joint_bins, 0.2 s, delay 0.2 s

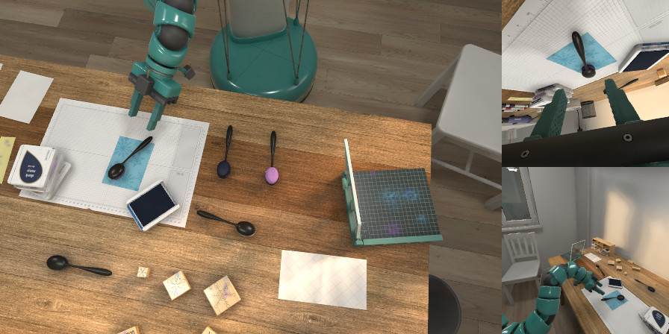R joints 14 8 25 33 25 -38 -128, 623 -464 102, 45 -56 -69, 78 63 0, 50. Torso joints 575. Camera 1060 -291 848, -33 7 -94, 22 98 -1

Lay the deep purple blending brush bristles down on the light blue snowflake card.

done
